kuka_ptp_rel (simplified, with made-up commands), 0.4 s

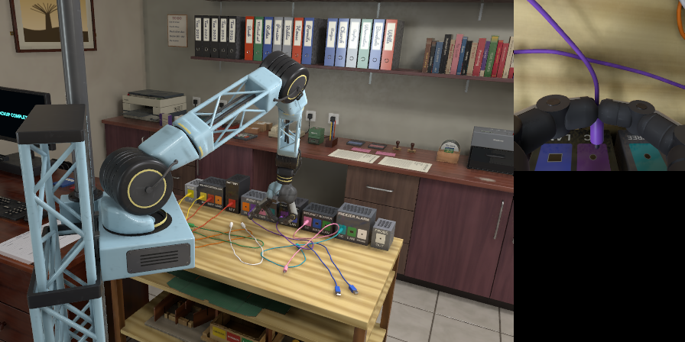R joints -17 59 29 91 -32 38 -77, 633 461 845, -5 10 -99, -71 69 10, 0, tips 0 -13 158, 30 106 170, 0 8 161, -30 106 170. Torso joints 584. Base. Camera -9 -986 1565, 33 89 -31, 94 -34 4

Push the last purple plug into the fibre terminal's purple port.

PTP_REL {A1 -1.25, A2 3.53, A3 1.15, A4 -8.69, A5 2.45, A6 11.62, A7 -2.57}
